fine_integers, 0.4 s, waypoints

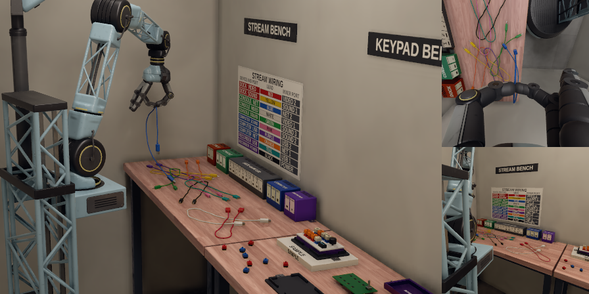R 555 325 327, -5 1 -100, -97 25 5, 0, tips 0 -11 158, 30 102 174, 0 7 161, -30 94 176. Base. Camera -902 -2156 818, 57 79 -23, 81 -59 1
55523,32538,32732,19015,-24627,-625,0,0,-1119,15757,3034,10186,17401,0,692,16142,-3034,9430,17635,0,0,0

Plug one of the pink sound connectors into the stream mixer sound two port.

55316,35148,27091,16434,-26523,-743,0,0,476,14668,3034,10756,16981,0,-2088,13944,-3034,9437,17629,-12,0,0
